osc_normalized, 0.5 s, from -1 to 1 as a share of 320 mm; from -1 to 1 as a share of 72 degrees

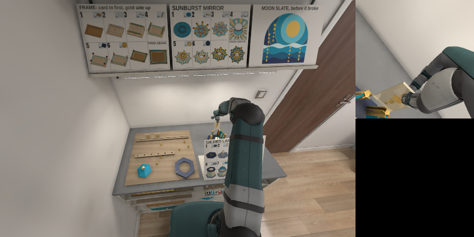R 720 -143 1036, -7 -24 -97, 99 13 -10, 0, tips 16 40 124, 16 55 125, 7 44 66. Base. Camera 23 174 1706, 74 1 -68, 1 -100 0

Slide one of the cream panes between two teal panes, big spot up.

[-0.009, -0.003, -0.030, 0.000, -0.035, -0.018, 0.99, 0.000, 0.000, 0.000, 0.000, 0.000, 0.000, 0.000, 0.000, 0.000, 0.000, 0.000, 0.000]
